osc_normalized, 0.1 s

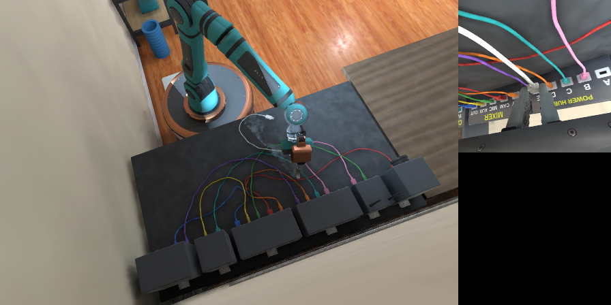R 641 485 75, 76 6 -64, -8 100 -1, 15. Camera 1003 342 1133, -38 -11 -92, -3 99 -11

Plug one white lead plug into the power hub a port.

[0.036, 0.150, -0.017, 0.002, 0.001, 0.075, 0.99]
